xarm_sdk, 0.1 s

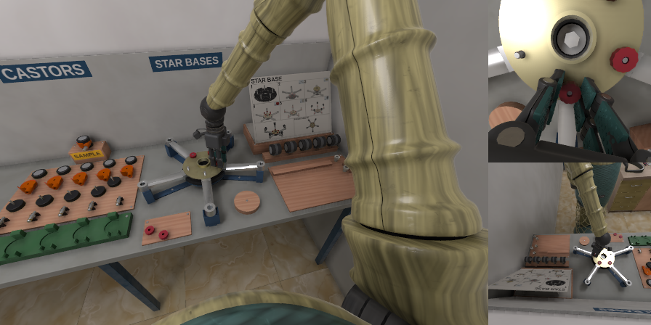R 729 -187 93, 1 0 -100, 74 -67 0, 26. Base. Head -24 42. Camera 127 -34 624, 68 -30 -66, -40 -91 0
arm.set_servo_cartesian([729.0, -186.9, 93.2, 179.8, -0.3, 48.1])
arm.set_gripper_position(198)
base.move(0.0, 0.0, 0.0)
head.move(-23.9, 41.5)

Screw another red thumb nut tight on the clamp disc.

arm.set_servo_cartesian([729.4, -187.3, 94.0, 179.5, -0.3, 48.2])
arm.set_gripper_position(305)
head.move(-23.8, 41.5)
